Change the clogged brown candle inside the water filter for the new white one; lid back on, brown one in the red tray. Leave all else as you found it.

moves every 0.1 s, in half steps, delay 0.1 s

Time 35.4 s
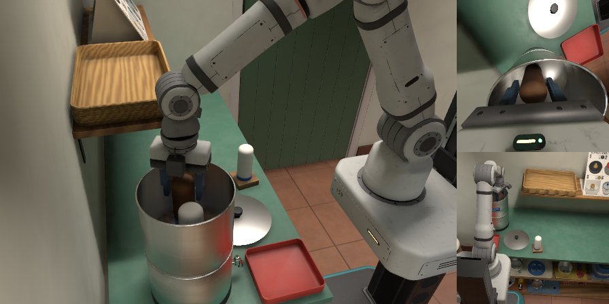C536 R478636396500600500596500473058e556528415

R500498500498612500500
R500498500500614500500
R502500500500614498500
R500500500500614498500
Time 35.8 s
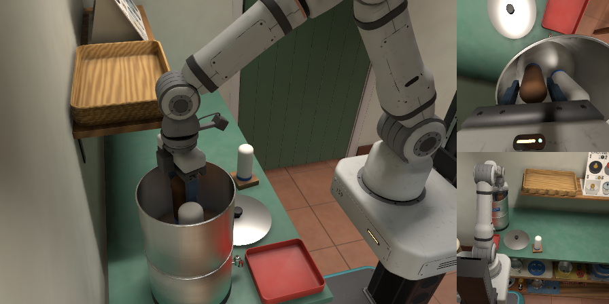C536 R478636396500600500549500413058e556528415

R500500500500614500500
R500500500500614500500
R502500500500614500500
R500500500500614500500
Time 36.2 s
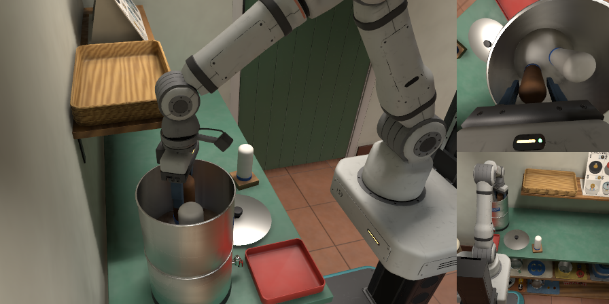C536 R478636396500600500472500404058e556528415

R500500500500612500500
R500500500500612500500
R500498500500614500500
R500500500500614500500
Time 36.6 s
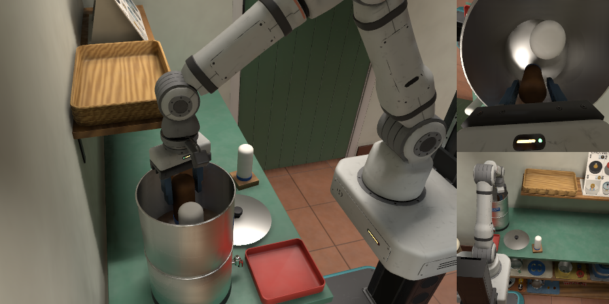C536 R478637396500600500412500452058e555528415

R500500500500614500500
R502500500500614500500
R500498500500614500500
R500498500500614500500
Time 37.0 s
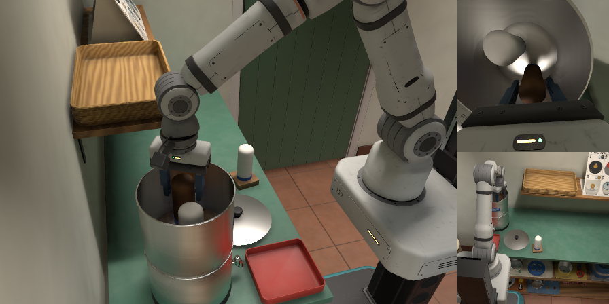C536 R478636396500600500404500529058e555528415

R500500500500608500500
R500500500500584500500
R500500500500556500500
R500500500500528500500
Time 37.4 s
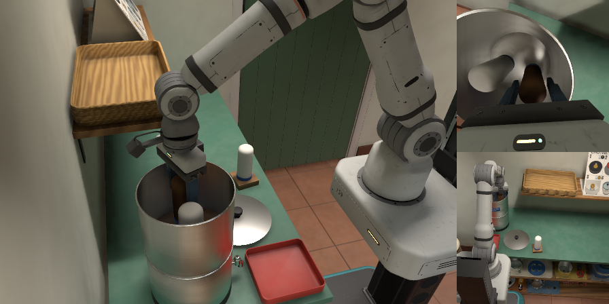C536 R478636396500600500443500582058e555528415

hold
hold
R502500500500498500460
R500498500500496500460
